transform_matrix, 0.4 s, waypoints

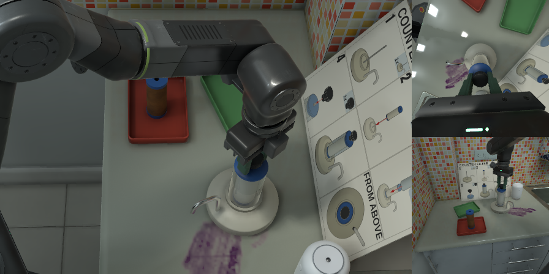R 575 -106 169, 0 0 -100, 98 21 0, 32. Camera 181 -508 1122, 31 43 -85, 86 -50 6
matrix: -0.205 0.979 -0.001 0.575 0.979 0.205 0.000 -0.106 0.000 -0.001 -1.000 0.169; gripper: 0.032

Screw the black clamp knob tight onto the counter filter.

matrix: 0.639 0.770 -0.002 0.575 0.770 -0.639 0.001 -0.105 -0.001 -0.002 -1.000 0.169; gripper: 0.000
